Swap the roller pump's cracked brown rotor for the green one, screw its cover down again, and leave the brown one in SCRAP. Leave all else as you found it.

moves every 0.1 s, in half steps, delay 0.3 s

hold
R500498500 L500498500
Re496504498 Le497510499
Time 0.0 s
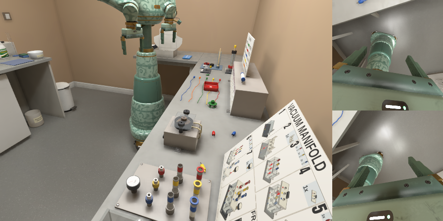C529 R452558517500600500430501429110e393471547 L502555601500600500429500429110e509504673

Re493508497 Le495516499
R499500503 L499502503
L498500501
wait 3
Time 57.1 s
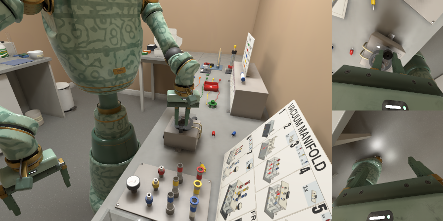C529 R415618328501600500429501430110e355532356 L512597391500600501402500480024e505552462

L502500496497382499500
L502500496497382499500
L503500498499384498500
L503502498499390498500
L503502501499422498500
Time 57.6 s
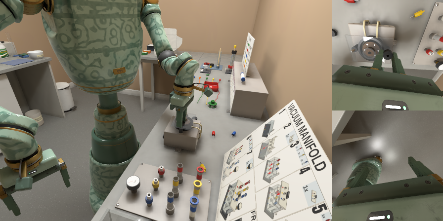C529 R415618328501600500429501430110e355532356 L512597390500600500475500403024e496555460

L503502501499458498500
L503502501500482500500
hold
hold
L502502499499550498510e525500510
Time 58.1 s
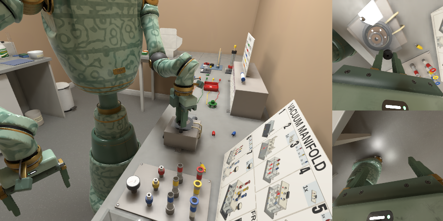C529 R415618327501600500429501430110e355532356 L512597390500600500546500411024e489555457

L500500500499600498508
L500500500500616500500
L500500500500618500500
L500498500500618500500
L500498500501616502500
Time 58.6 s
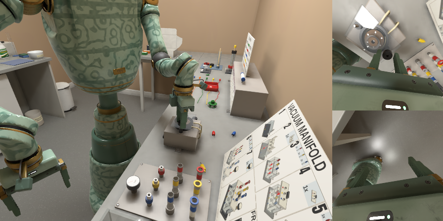C529 R415618327500600500429501430110e355532356 L512597390501600500501500400034e495555460

L500498500501616502500
L500500500498616501500
L501500502500616500500
L501498502500616500500
L500498500500616500500
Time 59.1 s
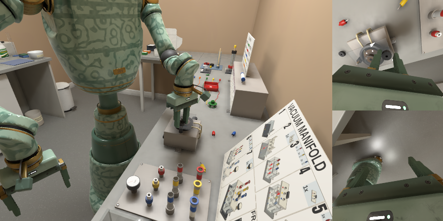C529 R415618327501600500429501430110e355532356 L512597390500600500410500457032e504552462

L500498500500616500500
L498500501500618500500
L501500502500616500500
L500498500500616500500
L500498500500616500500
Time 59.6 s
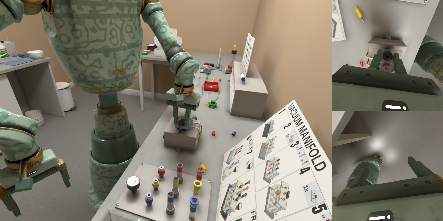C529 R415618327501600500429501430110e355532356 L512597390501600500422500562032e511549463

L500498500500616500500
L500500500500616500500
L500500500500616500500
L499500503500616500500
L499498503500618500500
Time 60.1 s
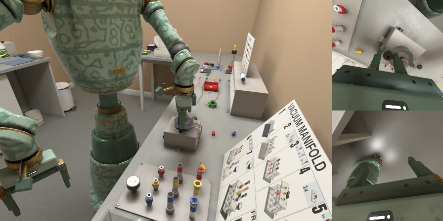C529 R415618327501600500429501430110e355532356 L512597390500600500532500595032e515545462

L500498500500618500500
L500498500500616500500e502498499
L500498500500608500500
L498500501498578501500
L500500500498534501488
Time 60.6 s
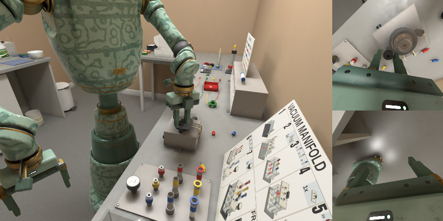C529 R415618327501600500429501430110e355532356 L512597390501600500599499512032e517543462

L500498500500468500500
L500498500500410500500
L498498501500386500500
L498498501500384500500
L496498500500384500494
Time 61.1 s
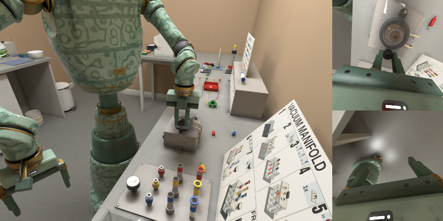C529 R415618327500600500429501430110e355532356 L512597390500600500600500498025e517543463

L496498500500382500500
L496498500501384502500e486512499
L495498499499384503500
L495498499498384501500
L495498499500384500500
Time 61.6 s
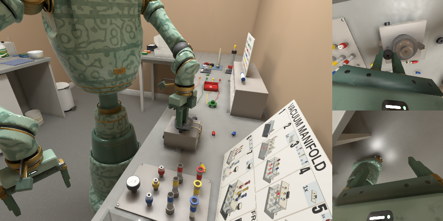C529 R415618327500600500429501430110e355532356 L513597390501600500535499594024e515545463

L493498497500384500500
L495498496498382501500
L495498496498384501500e477512497
L495498496498384501500
L497498495498384501500
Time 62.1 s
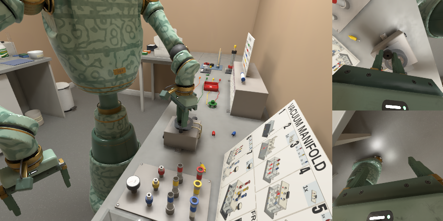C529 R415618328500600500429501430110e355532356 L512597391501600501439500579024e512548463

L497500495498384501500
L497500495497384499500
L499500494497382499500
L499500494499382498500
L500500496499384498500
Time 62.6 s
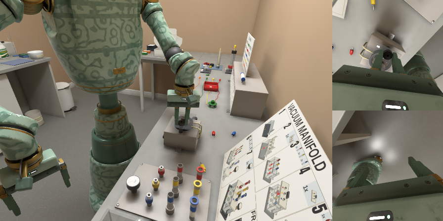C529 R415618328501600500429501430110e355532356 L512597391500600501402500481024e506551462

L500500496497384499500
L500500496497382499500
L501500497499382498500
L501500497499390498500
L501500497500422500500
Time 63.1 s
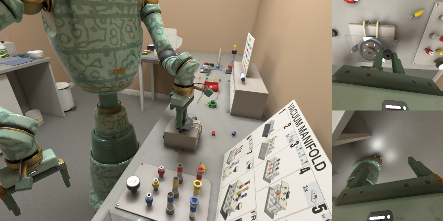C529 R415618328501600500429501430110e355532356 L512597390500600500486500401024e497554460

L500500500500466500510
L500500500499532498508
L500500500500590500500e538496512
L500498500500614500500
L501498502500616500500
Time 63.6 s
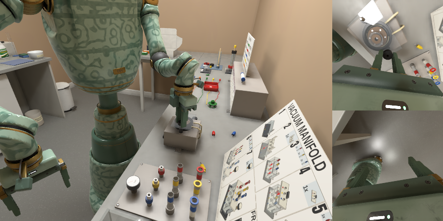C529 R415618327501600500429501430110e355532356 L511597390500600500539500408034e492555459

L500498500501616502500
L500498500501616502500
L500500500500616500500
L500500500498616501500
L500498500499616503500
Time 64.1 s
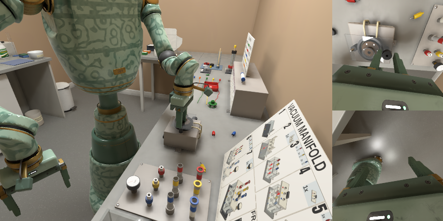C529 R415618327501600500429501430110e355532356 L512597390501600500429501429032e502553461

L501498502500616500500
L500500500500616500500
L498500501500616500500
L498498501500616500500
L500498500500616500500
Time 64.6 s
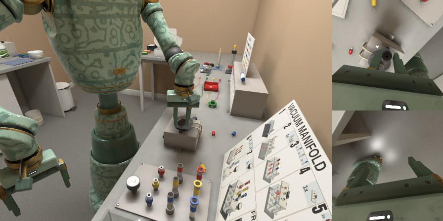C529 R415618327501600500429501430110e355532356 L512597390500600500402500522032e509549462

L500500500500616500500
L501500502500616500500
L501500502500616500500
L500498500498618501500
L500498500498616501500
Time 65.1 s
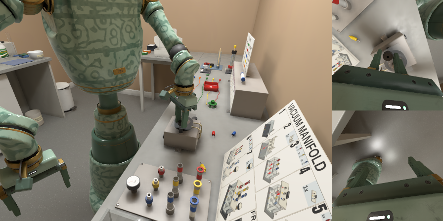C529 R415618327501600500429501430110e355532356 L512597390500600500488500599032e514546462

L500498500500616500500
L500498500500616500500
L501500502500616500500
L499500503500618500500e501498502
L498498501498610501500
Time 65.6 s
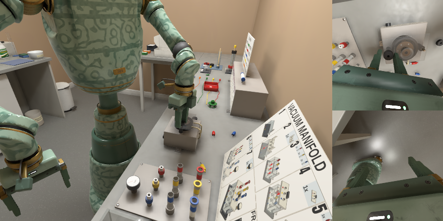C529 R415618327501600500429501430110e355532356 L512597390500600500578500563032e517543462

L497498499498578501500
L500500500500542500500
L500500500500518500500
hold
hold
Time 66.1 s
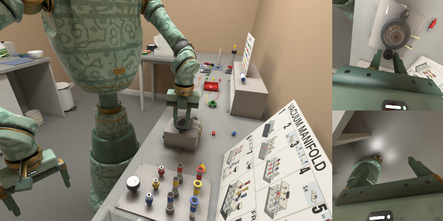C529 R415618327501600500429501430110e355532356 L512597390500600500597500477032e518543462

L501498502500448500488
L501498502500400500500
L498500501500384500500
L498500501500384500500
L496500500500384500494
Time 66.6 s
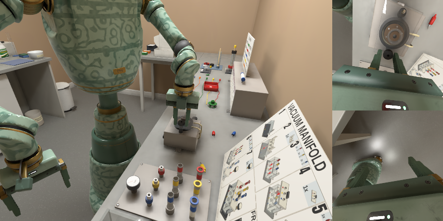C529 R415618327500600500429501430110e355532356 L512597390500600500600500499025e518543463

L496500500500384500500e487512498
L496500500500382500500
L495500499500384500500
L495500499501384502500
L495500499499384503500
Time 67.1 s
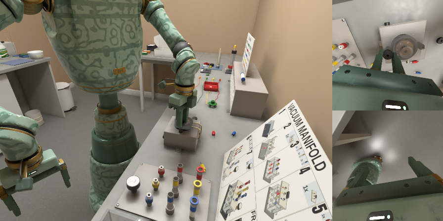C529 R415618328500600500429501430110e355532356 L513597390501600500545500589025e515545463

L493500497498384501500
L495500496500382500500e479512496
L495500496498382501500
L495500496498384501500
L497500495498384501500
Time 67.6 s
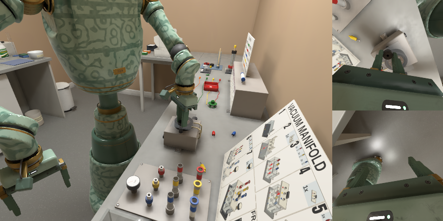C529 R415618328500600500429501430110e355532356 L512597391501600501431500572025e512548463

L497500495498384501500
L497500495498384501500
L499500494497382499500
L499500494497382499500
L500498496497384499500
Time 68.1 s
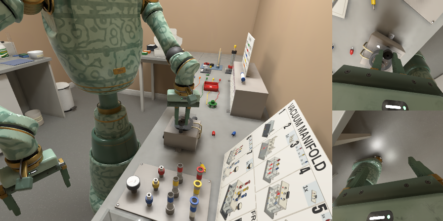C529 R415618328501600500429501430110e355532356 L512597391500600501402501480025e507551462

L500498496498384501500
L500498496500384500500
L501498497499384498500
L501496497499390498500
L500496500499422498500
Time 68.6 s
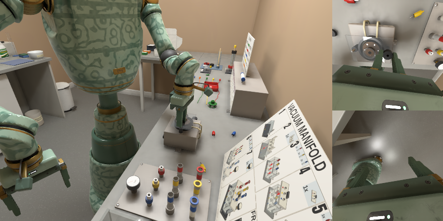C529 R415618328501600500429501430110e355532356 L512597390500600501475501403025e499554460

L500498500499458498500
L500500500500482500500
hold
hold
hold
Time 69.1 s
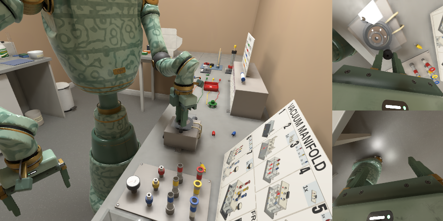C529 R415618327501600500429501430110e355532356 L512596390500600500546500411025e492555458

L502484503
L510470513499504498500
L531472540500522500500
L554482570500540500500
L570494588500550500500e537522564
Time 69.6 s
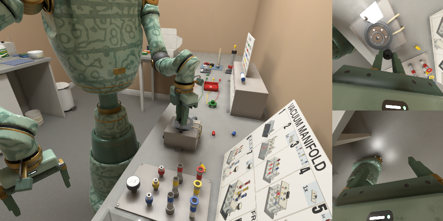C529 R415618327501600500429501430110e355532356 L513592392500600499543499410025e491555459

L576506597502558499500e551518576
L577516598503560501500
L577524596503560501500
L572538592502560499500
L568554585500560500500
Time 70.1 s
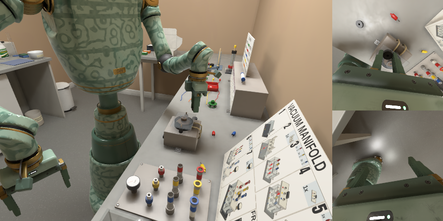C529 R415618327501600500429501430110e355532356 L531592414500600500499500400025e502561477

L555578567500558500500
L541594552500556500500
L523588530499544498500
L510572513499526498500
L502548503499512498500
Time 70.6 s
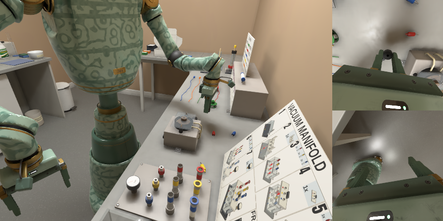C529 R415618328501600500429501430110e355532356 L548611434499600501446500416025e512559497

L497526499
L497512499
hold
hold
L499500498500500500513
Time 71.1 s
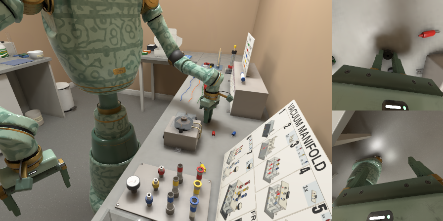C529 R415618327501600500429501430110e355532356 L549623436500600500436500423025e511559498

hold
hold
hold
L500486500
L498464501500502500500
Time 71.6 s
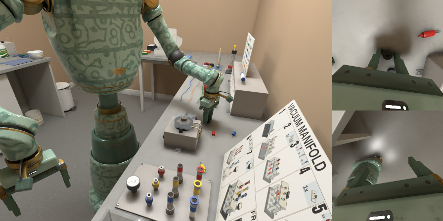C529 R415618327501600500429501430110e355532356 L549623436500600500436500423038e511560498

L492436495500518500512
L486410485500542500500
L471402468501560502500
L452412452503566501500
L438430437500566500500
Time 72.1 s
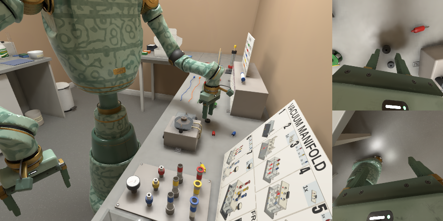C529 R415618328500600500429501430110e355532356 L548609434501600499425500434050e513558499

L428450424501566502500
L422468419501566502500e488496427
L421482417500566500500e476498426
L425492424500560500500e474496431
L437498435500548500500e476496442
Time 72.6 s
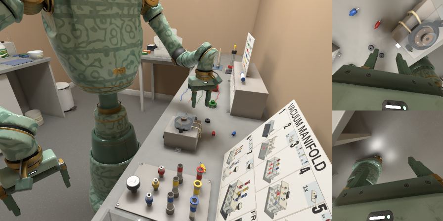C529 R415618327500600500429501430110e355532356 L528592414500600500400500498050e515556486

L455508453498532501500
L475520475498514501500
L490526492500504500500
L497526499
L501520502
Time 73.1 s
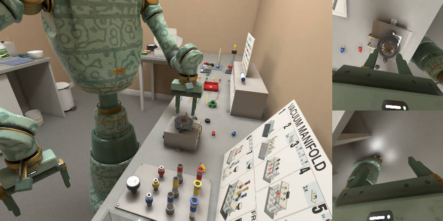C529 R415618327501600500429501430110e355532356 L516594401500600500405500530050e509555472

hold
L501500502498500501480
hold
hold
L498500501500500500494
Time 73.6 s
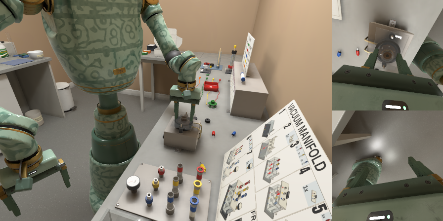C529 R415618327501600500429501430110e355532356 L516598401500600500405500530033e508556473

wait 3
L500486500
L499472503
L500460512
L500456526e525492518
L498468558e554484554
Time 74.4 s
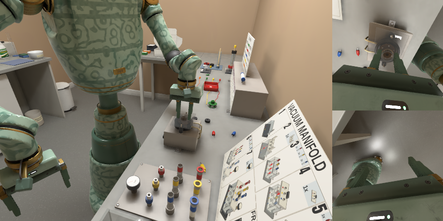C529 R415618327500600500429501430110e355532356 L515594402500600500405500530033e508556473

L495484592e564484590
L495500611e541494606
L494512614e516502610
L495524611e498506611
L495536606e482508609
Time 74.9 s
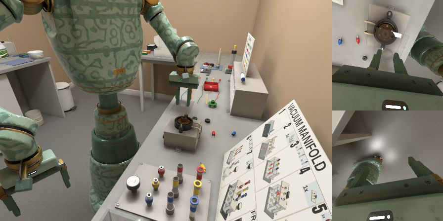C529 R415618328501600500429501430110e355532356 L515589423500600499405501530033e519553490

L497554598502498499500e466510605
L498570585e456508593
L498586562
L499594540
L499580522
